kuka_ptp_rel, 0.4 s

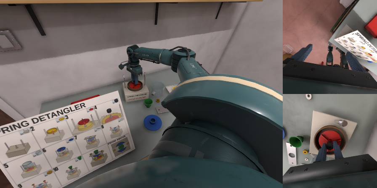R joints 80 62 -86 60 -92 84 -82, 508 -521 121, 0 0 -100, 99 -17 0, 22. L joints 132 42 -112 89 -60 98 -136, 464 230 389, 0 0 -100, 0 -100 0, 110. Torso joints 456. Base. Head -51 41. Camera 82 -65 552, 47 -58 -66, -78 -63 0

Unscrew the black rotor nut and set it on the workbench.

R: PTP_REL {A1 -0.50, A2 0.09, A3 0.88, A4 0.19, A5 -0.45, A6 0.11, A7 -47.43}
R: GRIP(12.7)
